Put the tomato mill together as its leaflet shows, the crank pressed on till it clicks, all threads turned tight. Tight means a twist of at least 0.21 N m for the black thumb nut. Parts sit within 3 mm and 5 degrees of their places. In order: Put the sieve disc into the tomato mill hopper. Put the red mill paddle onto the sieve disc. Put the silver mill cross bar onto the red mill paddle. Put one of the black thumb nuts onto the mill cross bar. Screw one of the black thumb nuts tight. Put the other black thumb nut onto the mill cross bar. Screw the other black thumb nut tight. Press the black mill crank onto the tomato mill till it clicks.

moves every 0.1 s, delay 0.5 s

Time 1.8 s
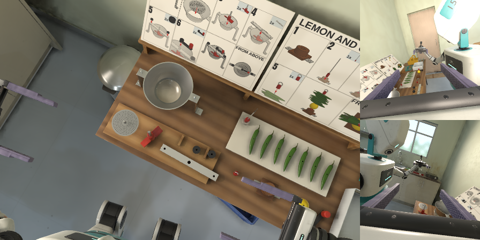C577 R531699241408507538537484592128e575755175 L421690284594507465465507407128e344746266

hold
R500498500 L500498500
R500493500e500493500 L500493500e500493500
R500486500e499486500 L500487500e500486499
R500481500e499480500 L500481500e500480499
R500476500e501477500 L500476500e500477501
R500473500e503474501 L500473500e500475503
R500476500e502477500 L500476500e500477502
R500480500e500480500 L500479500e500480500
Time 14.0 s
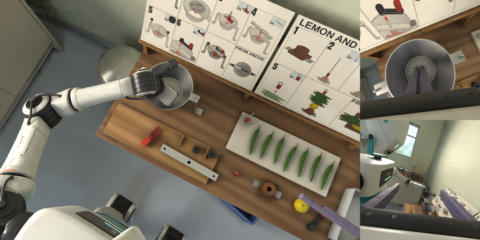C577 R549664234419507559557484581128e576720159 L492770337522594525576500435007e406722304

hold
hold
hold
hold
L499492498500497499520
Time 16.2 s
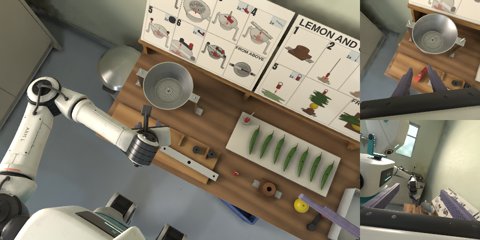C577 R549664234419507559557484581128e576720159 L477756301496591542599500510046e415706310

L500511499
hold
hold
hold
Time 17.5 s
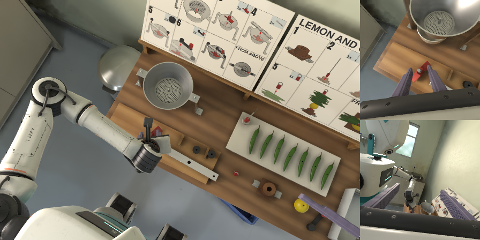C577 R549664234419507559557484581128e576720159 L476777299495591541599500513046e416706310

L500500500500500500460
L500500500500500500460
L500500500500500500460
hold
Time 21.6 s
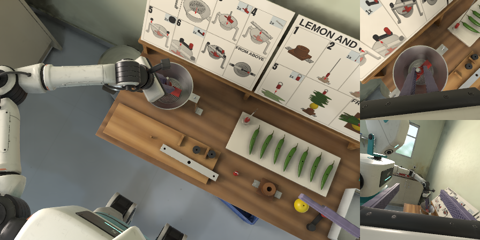C577 R549664234419507559557484581128e576720159 L492760336537591519546500411022e394693312

L500502500
hold
hold
L500501500500500500520
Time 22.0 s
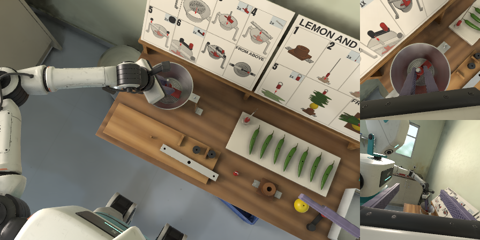C577 R549664234419507559557484581128e576720159 L493764336537591519546500411022e394694312

hold
hold
hold
hold
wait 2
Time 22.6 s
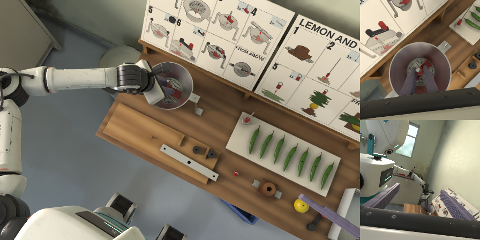C577 R549664234419507559557484581128e576720159 L493764336537591519546500411022e394695312

L500500500
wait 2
L500491500
L500480500
L500470500500503500500e499483502
L500464499500506500500
L501455497500510500500
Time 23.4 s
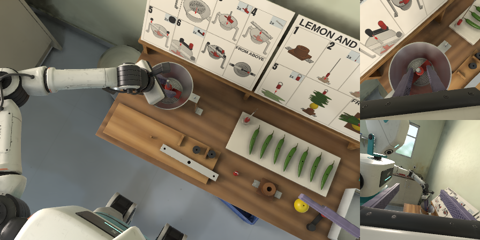C577 R549664234419507559557484581128e576720159 L493765336537591519546500411042e394695312

L501451492499515500500
L505458478499518500500
L509470462500519500500
L511487452500519500500
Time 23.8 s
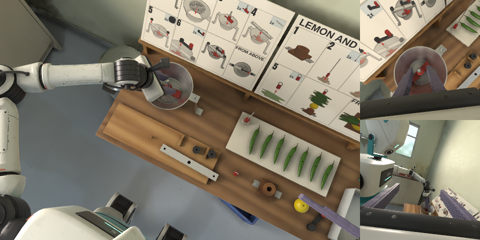C577 R549664234419507559557484581128e576720159 L493755336538591518543500410042e393691313

L510502448500518500500
L510517449500517500500
L510527453499517500500
L508535458499517500500
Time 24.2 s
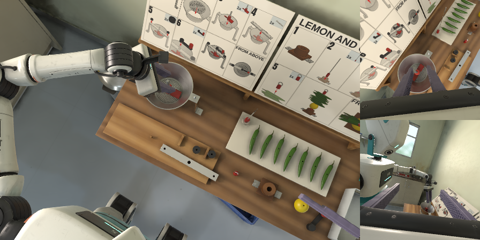C577 R549664234419507559557484581128e576720159 L494736329541591509521500402042e392684313

L507539462500517500500e511518500
L507542465500516499500e512519499
L506543468499515499500e512521498
L505543471499514500500e512520498
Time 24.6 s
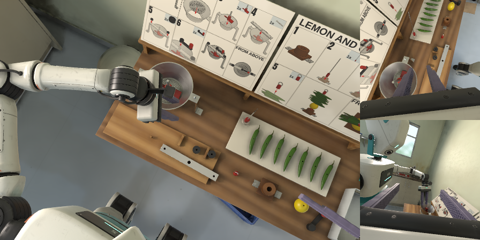C577 R549664234419507559557484581128e576720159 L499739307542591498494501400042e395684313

L505542473500513500500e513521497
L504539478500510499500
L502535484500507499500
L501528492500504500500
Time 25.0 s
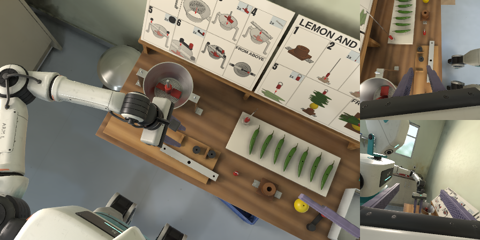C577 R549664234419507559557484581128e576720159 L502756291540591487470500405042e400692313

L500521498
L500511501
hold
L500500500
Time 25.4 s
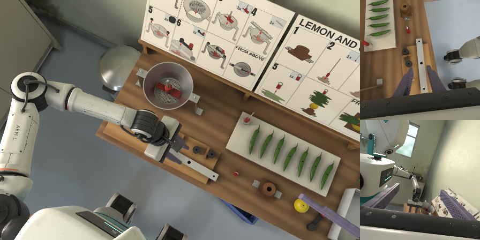C577 R549664234419507559557484581128e576720159 L504774280538590480453500412042e406701312

hold
L500501500
L500505500
L501509500
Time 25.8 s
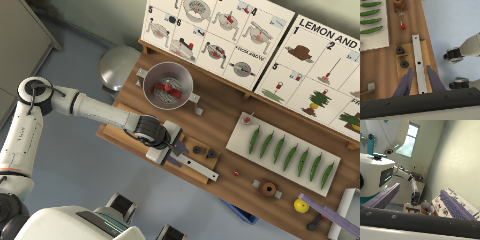C577 R549664234419507559557484581128e576720159 L504782279537590479451500413042e407706311

L501510500
L501510501
L500506500
hold
L500500500
L500500500500500500460
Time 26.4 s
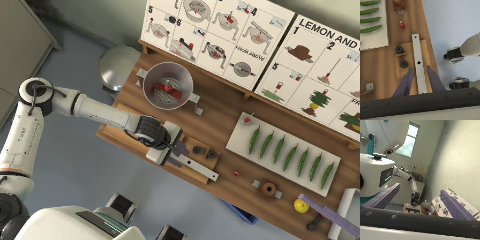C577 R549664234419507559557484581128e576720159 L504784278537590479451500413042e408707310

L500500500500500500460
L500500500500500500460
hold
L500500500500500500466
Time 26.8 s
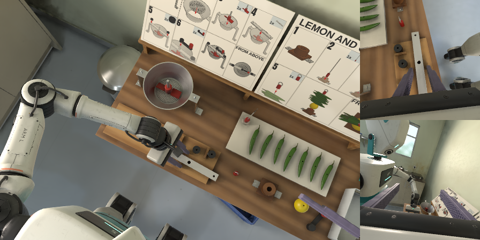C577 R549664234419507559557484581128e576720159 L504787279537590479451500413042e408709310

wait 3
L500491500
L500481501
L500472504
L498466508
L495461515
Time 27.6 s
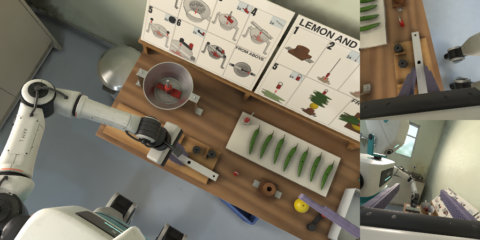C577 R549664234419507559557484581128e576720159 L504787279537590479451500413025e408709310

L493460522e488477505
L492459526500499500500e487477504
L492457528e487477503
L491457528
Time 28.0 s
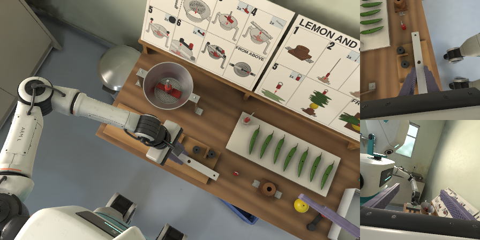C577 R549664234419507559557484581128e576720159 L504780279537591480451500413025e407705311

L491457529500499500500
L491459532
L490463536500499500500
L488470540
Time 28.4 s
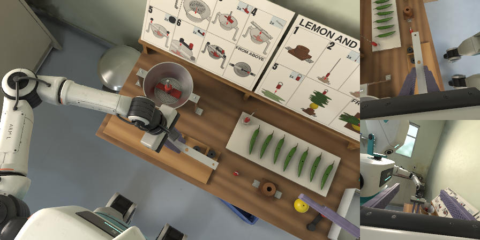C577 R549664234419507559557484581128e576720159 L501760290537591480452500412025e400693313

L487479544500499500500
L486491548500498500500
L485501549
L486508546
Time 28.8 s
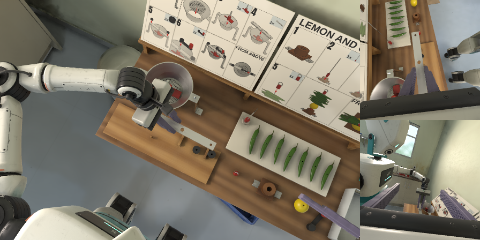C577 R549664234419507559557484581128e576720159 L497743301538591480453500412025e397687313

L488511541501499500500
L492513528
L496513514
L499508505
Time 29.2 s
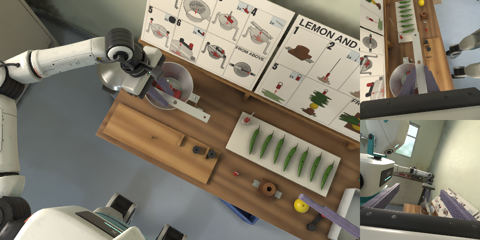C577 R549664234419507559557484581128e576720159 L492734320538590480454500411025e395684313

hold
L500500500
hold
L500501500
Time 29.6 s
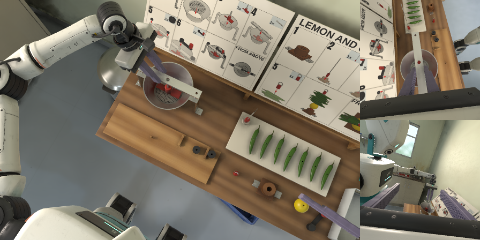C577 R549664234419507559557484581128e576720159 L486738338538590480455500411025e396686313

L500505500
L500508499499500499500
L500509499
L500509500
L500510501
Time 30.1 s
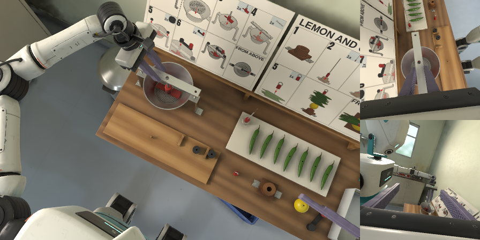C577 R549664234419507559557484581128e576720159 L486740339538591481455500411025e396687313

L500511500
L500511499
L500510500
L500508500
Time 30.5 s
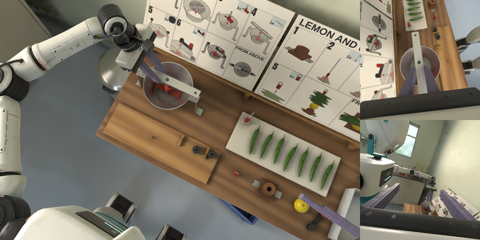C577 R549664234419507559557484581128e576720159 L486743339539590480455500411025e396688313

L500507500
L499508500
L499509500
L499509501
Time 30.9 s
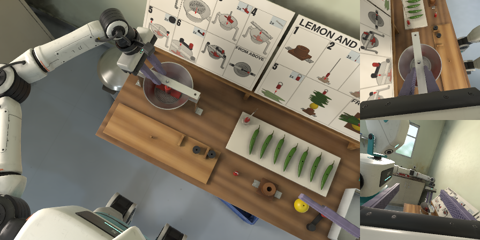C577 R549664234419507559557484581128e576720159 L486748339539590480455500411025e396690313

L499508501
L499506500
hold
hold
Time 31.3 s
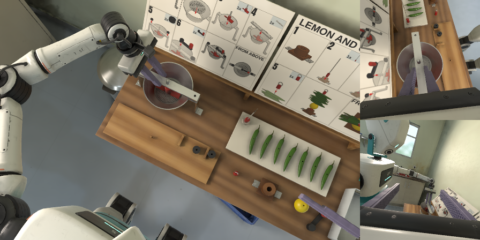C577 R549664234419507559557484581128e576720159 L486752339539590480455500411025e396693313

L500500500
hold
hold
hold
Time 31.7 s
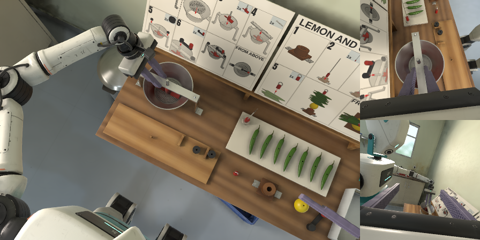C577 R549664234419507559557484581128e576720159 L486755339539590480455500411025e396693313

L500500500500500500517
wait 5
L500500500
hold
hold
L499492500
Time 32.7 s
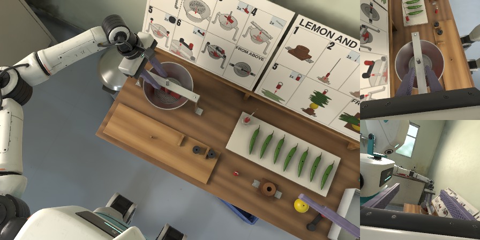C577 R549664234419507559557484581128e576720159 L486755339539590480455500411042e396693313

L499483500
L499472500501499501500
L500465498501498503500
L506463490502498505500
L513468479503497507500
L519481467503496508500
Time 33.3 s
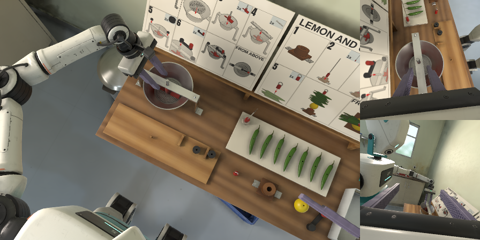C577 R549664234419507559557484581128e576720159 L486753339539590480455500411042e395693313

L523494459503496508500
L525505457503497507500
L525513459503497507500
L523522461502497507500
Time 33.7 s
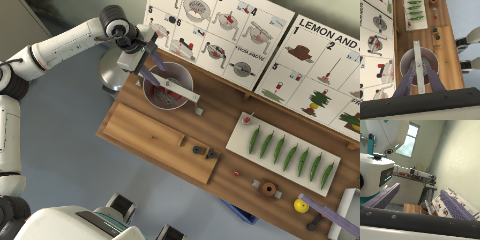C577 R549664234419507559557484581128e576720159 L487738336535592484458500409042e396686313

L521529463502497507500
L519534467502497507500
L518537469502497507500e536509493
L517540471502497507500e536510491
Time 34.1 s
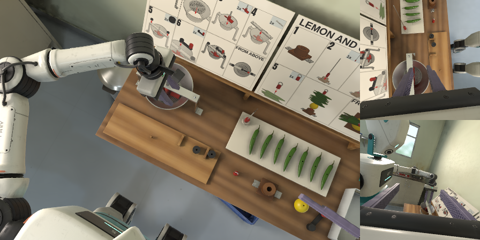C577 R549664234419507559557484581128e576720159 L497736318524597491463500407042e405681314

L515541473502497506500
L514540475502497505500
L513537478502497505500
L510535482502498504500
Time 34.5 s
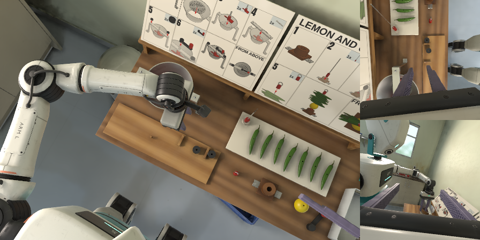C577 R549664234419507559557484581128e576720159 L507752301512599495468499405042e424684312

L507533487501499503500
L504528493
L502520498
L500511500
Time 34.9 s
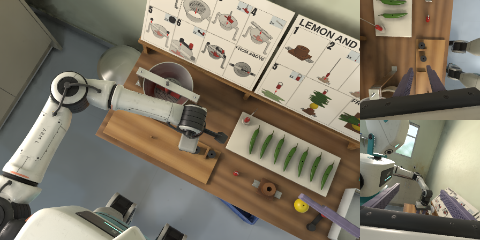C577 R549664234419507559557484581128e576720159 L513767291504600498472499404042e436689308

hold
hold
hold
L501503501501499500500
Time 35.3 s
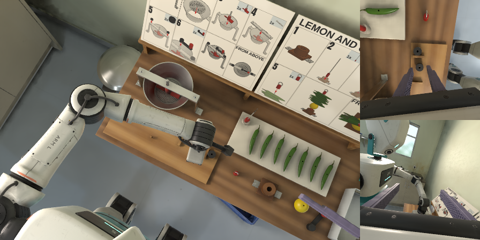C577 R549664234419507559557484581128e576720159 L516781286499600499474499404042e444697303

L501507501
L501510500
L501509500
L500505500
hold
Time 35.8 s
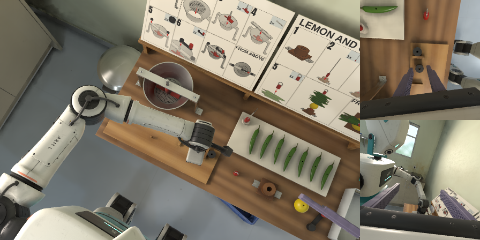C577 R549664234419507559557484581128e576720159 L516783286500600500474500403042e444698302

hold
L500500500500500500460
L500500500500500500460
L500500500500500500460
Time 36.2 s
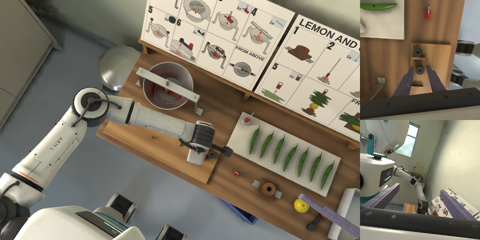C577 R549664234419507559557484581128e576720159 L516786287500600500474500403042e445700302

hold
hold
L500500500500500500474
hold
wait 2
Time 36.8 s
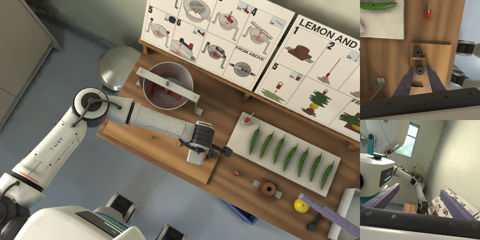C577 R549664234419507559557484581128e576720159 L516787286500600500474500403042e445700302

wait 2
L500491500
L499481501500499500500
L495473507500492500500
L490468513500483500500
L484464521500473500500
L479462526500466501500
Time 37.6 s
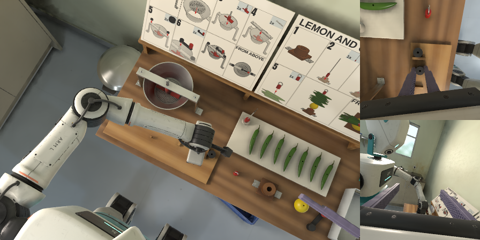C577 R549664234419507559557484581128e576720159 L516787286500600500474500403025e445700302

L477461529500463501500
L477461529500462500500
L477462529500462500500
L476463531499462501500
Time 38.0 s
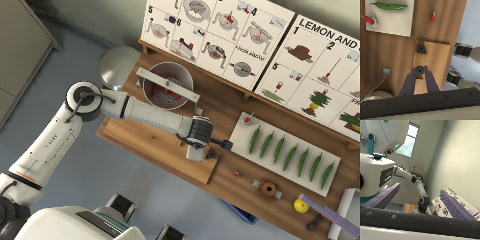C577 R549664234419507559557484581128e576720159 L514776289501600501487501401025e441694305

L474467533499461501500
L473472535500460501500
L471478537500460501500
L469484539500461501500
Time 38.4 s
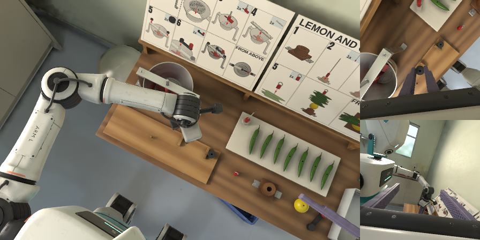C577 R549664234419507559557484581128e576720159 L503756303501600501547501412025e427684311

L468491541501461500500
L468497541501462500500
L469501539500465500500
L473503535500469501500
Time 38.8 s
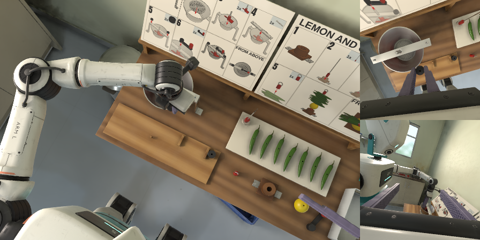C577 R549664234419507559557484581128e576720159 L493744316500600500585500448025e418679313

L482507524500479501500
L490510513501489500500
L496508505501496500500
hold
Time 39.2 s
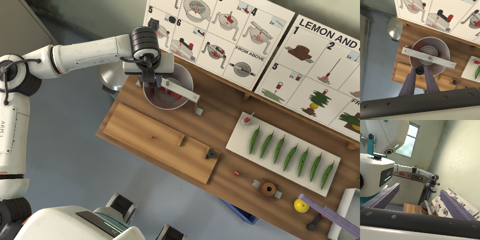C577 R549664234419507559557484581128e576720159 L479739334500600500600500505025e407677314

hold
hold
L499507503
L498514505
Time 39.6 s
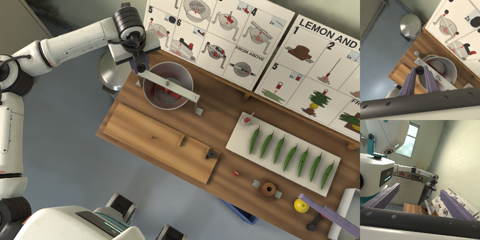C577 R549664234419507559557484581128e576720159 L471742345500600499593500538025e402679314

L499515504
L500513502e500503500
L500510500501500500500e499501500
L500507500e499502500
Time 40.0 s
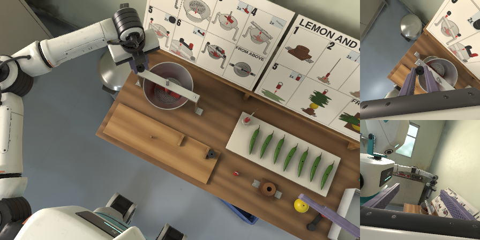C577 R549664234419507559557484581128e576720159 L470743345500600500592500538025e402679314

L499508500e499503500
L500509500
hold
hold
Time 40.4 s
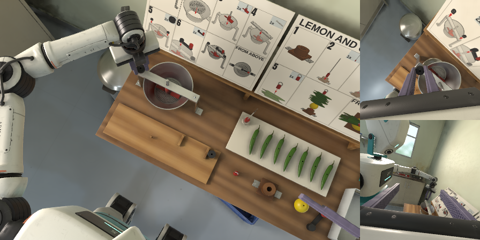C577 R549664234419507559557484581128e576720159 L470749347500600500592501538025e403681314

hold
L500502500500522500500
L500502500500545500500
L500502500500554500500
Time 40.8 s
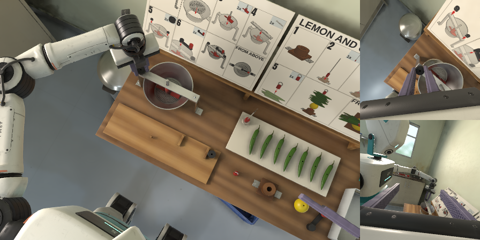C577 R549664234419507559557484581128e576720159 L470752347500600500592500538025e402682314

L500502500500555500500
L500502500500554500500
L500502500500554500500
L500502500500555500500
L500502500500555500500
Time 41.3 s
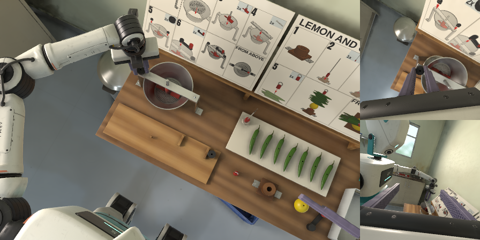C577 R549664234419507559557484581128e576720159 L470752347500600500600500507025e402682314

L500502500500555500500
L500502500500555500500e501499501
L500502500500554500500
L500502500500554500500
